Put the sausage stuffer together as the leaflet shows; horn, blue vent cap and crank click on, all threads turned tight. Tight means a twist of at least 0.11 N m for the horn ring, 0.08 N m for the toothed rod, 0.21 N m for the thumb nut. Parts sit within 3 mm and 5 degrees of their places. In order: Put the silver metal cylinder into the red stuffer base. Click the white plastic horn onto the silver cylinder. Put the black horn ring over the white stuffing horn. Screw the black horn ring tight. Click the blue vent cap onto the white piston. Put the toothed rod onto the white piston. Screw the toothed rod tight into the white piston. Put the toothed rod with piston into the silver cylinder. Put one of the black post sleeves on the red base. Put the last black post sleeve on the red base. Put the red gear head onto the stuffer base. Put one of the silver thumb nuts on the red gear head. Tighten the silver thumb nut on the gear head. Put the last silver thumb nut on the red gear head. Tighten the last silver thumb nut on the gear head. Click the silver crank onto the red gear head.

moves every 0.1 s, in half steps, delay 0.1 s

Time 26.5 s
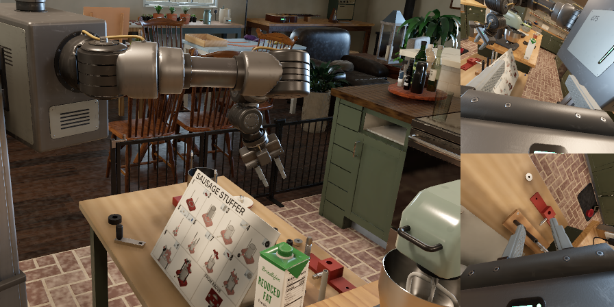C521 R540639568546587516588453504045e533548507 L410585615557507418420482443110e315610657

R498432401515526508500e500440384
R498432399515528510500e492452377
R499434396518534513500e483472363
R504438397523542514500e475488355
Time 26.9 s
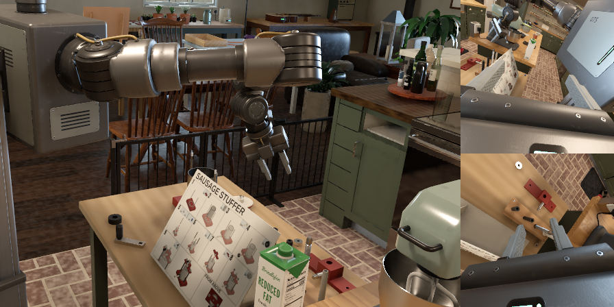C521 R540626549544588518590459484045e532539483 L410585615557507418420482443110e315609657

R506450407528550517500
R510462418531558520500
R510480441532562524500
R511494459532562524500
